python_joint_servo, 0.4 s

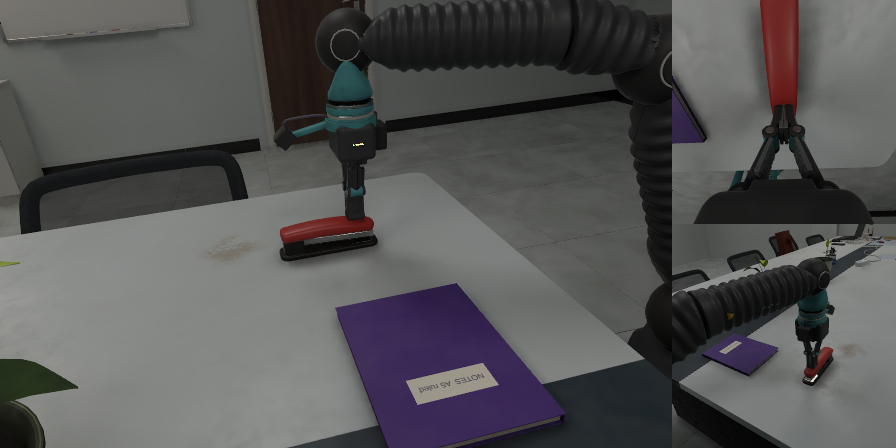R joints 17 13 76 0 90 -17, 559 -150 58, 2 0 -100, 0 -100 0, 0. Torso joints 136. Camera 704 464 352, -16 -88 -45, -97 22 -8
arm.servo_j([0.293, 0.231, 1.318, 0.001, 1.575, -0.293])
arm.gripper.move(0.000)
torso.move(0.136)

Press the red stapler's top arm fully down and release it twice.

arm.servo_j([0.291, 0.249, 1.233, -0.003, 1.660, -0.293])
arm.gripper.move(0.040)
